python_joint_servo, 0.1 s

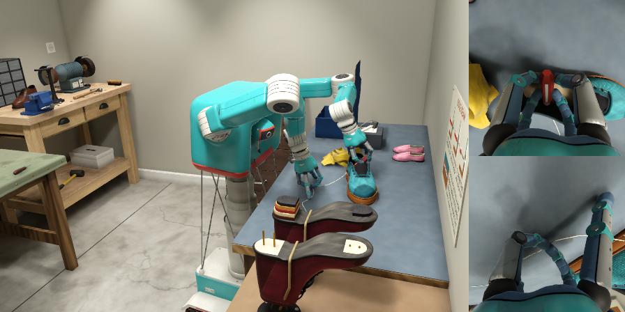R joints 118 40 -117 133 66 -52 114, 365 -109 9, 30 5 -95, 94 16 30, 0, tips 0 -4 111, 87 0 116, 0 5 111, -87 0 116. L joints 98 27 -80 91 -108 92 67, 516 41 87, 39 18 -90, 89 -33 32, 24, tips 0 19 123, 18 0 124, 0 -18 122, -19 0 121. Torso joints 321. Base. Camera 759 -1400 668, -45 81 -36, 88 46 -6
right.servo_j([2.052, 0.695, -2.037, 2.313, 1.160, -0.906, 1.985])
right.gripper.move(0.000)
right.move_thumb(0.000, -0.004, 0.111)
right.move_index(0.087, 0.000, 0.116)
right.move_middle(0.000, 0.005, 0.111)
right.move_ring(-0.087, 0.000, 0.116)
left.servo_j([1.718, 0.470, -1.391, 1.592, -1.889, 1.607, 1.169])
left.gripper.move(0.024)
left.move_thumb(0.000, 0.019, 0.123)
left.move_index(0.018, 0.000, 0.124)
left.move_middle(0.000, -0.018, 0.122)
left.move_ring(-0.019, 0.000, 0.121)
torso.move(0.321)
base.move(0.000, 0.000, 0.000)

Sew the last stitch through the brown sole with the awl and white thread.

right.servo_j([2.052, 0.696, -2.037, 2.313, 1.160, -0.906, 1.985])
right.gripper.move(0.007)
right.move_thumb(0.000, -0.012, 0.111)
right.move_index(0.092, 0.000, 0.113)
right.move_middle(0.000, 0.011, 0.111)
right.move_ring(-0.093, 0.000, 0.111)
left.servo_j([1.718, 0.469, -1.393, 1.592, -1.891, 1.606, 1.171])
left.gripper.move(0.009)
left.move_thumb(0.000, 0.015, 0.121)
left.move_index(0.014, 0.000, 0.123)
left.move_middle(0.000, 0.012, 0.101)
left.move_ring(0.011, 0.000, 0.102)
